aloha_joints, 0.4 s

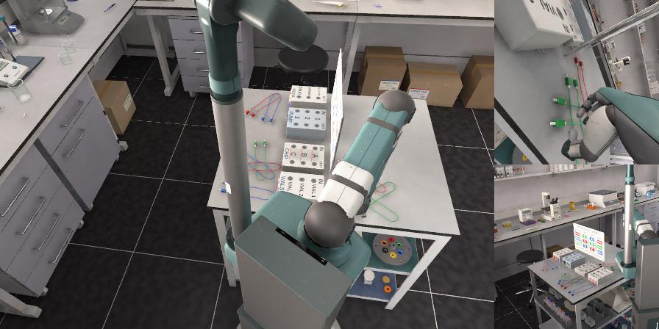R joints -5 64 133 -61 -35, 451 28 28, 24 -33 -91, 84 54 3, 16, tips 17 25 106, 17 68 108, 6 44 74. Torso joints 822. Base. Camera -366 -159 1173, 46 45 -76, 66 -75 -5
[-0.091, 1.113, 2.321, -1.068, -0.615, 0.16, 0.017, 0.025, 0.106, 0.017, 0.068, 0.108, 0.006, 0.044, 0.074, 0.822, 0.000, 0.000, 0.000]

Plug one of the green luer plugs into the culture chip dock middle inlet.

[-0.106, 1.209, 2.276, -1.215, -0.853, 0.16, 0.017, 0.025, 0.106, 0.017, 0.068, 0.108, 0.006, 0.044, 0.075, 0.822, 0.000, 0.000, 0.000]
